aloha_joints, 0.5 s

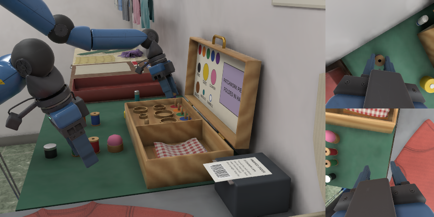R joints 28 -5 124 15 -105 -43, 413 -333 853, 32 11 -94, 34 -94 1, 60. L joints 9 42 45 19 -71 -53, 727 244 799, 31 -26 -91, -64 -77 0, 29. Torso joints 642. Base. Camera 453 -1056 1177, 17 94 -31, 98 -19 -3
[0.150, 0.726, 0.783, 0.332, -1.237, -0.916, 0.30, 0.497, -0.096, 2.173, 0.262, -1.830, -0.747, 0.64, 0.642, 0.000, 0.000, 0.000]

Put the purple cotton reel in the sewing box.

[0.142, 0.684, 0.967, 0.317, -1.369, -0.862, 0.00, 0.498, -0.097, 2.174, 0.262, -1.830, -0.748, 0.64, 0.642, 0.000, 0.000, 0.000]
